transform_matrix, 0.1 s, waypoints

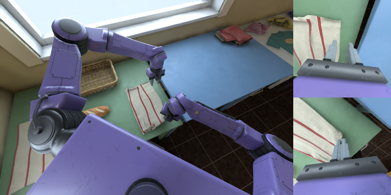R 332 14 827, 2 13 -99, 2 -99 -13, 2. L 506 163 852, 0 0 -100, 73 -68 0, 32. Base. Head 26 62. Camera 108 28 1425, 42 20 -88, 43 -90 0
right matrix: 1.000 0.016 0.019 0.332 0.013 -0.991 0.133 0.014 0.021 -0.133 -0.991 0.827; gripper: 0.002
left matrix: 0.683 0.730 0.001 0.506 0.730 -0.683 -0.001 0.163 0.000 0.001 -1.000 0.852; gripper: 0.032
base: 0.000 0.000 0.000
head: 0.449 1.081

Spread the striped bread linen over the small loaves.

right matrix: 0.990 -0.140 0.037 0.334 -0.144 -0.969 0.199 0.000 0.008 -0.202 -0.979 0.817
left matrix: 0.683 0.730 0.001 0.507 0.730 -0.683 0.000 0.163 0.001 0.001 -1.000 0.852
head: 0.447 1.077
